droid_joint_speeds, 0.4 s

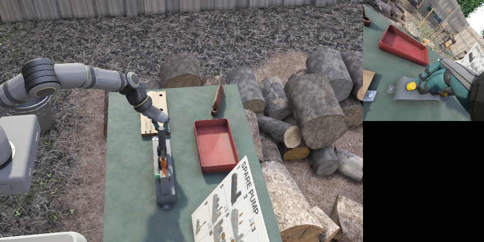R joints 9 52 39 88 95 -51 -79, 594 103 109, 0 0 -100, 86 -51 0, 0, tips 13 35 103, 21 42 106, 4 41 105. Torso joints 580. Base. Camera 568 -1003 1194, 6 73 -68, 100 -10 -1

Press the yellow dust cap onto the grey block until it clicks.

[0.07, -0.42, -0.02, 0.58, -0.20, 0.08, 0.99, 0.46, -0.001, -0.074, 0.003, 0.002, 0.067, 0.002, 0.002, 0.067, 0.001, 0.000, 0.000, 0.000, 0.000]
